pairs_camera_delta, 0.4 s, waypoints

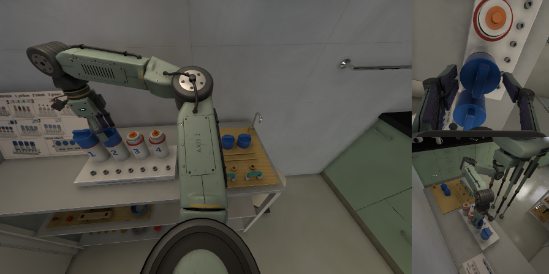R -381 -25 523, 0 70 71, 32 67 -67, 73. Base. Head -5 45. Camera 547, 0 -71 -71

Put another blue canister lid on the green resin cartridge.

position x=+47 y=-30 z=-17 rotation rx=-0.4 ry=-9.0 rz=-9.0 grip=-40 | base forward=+0 left=+0 turn_left=+0.0
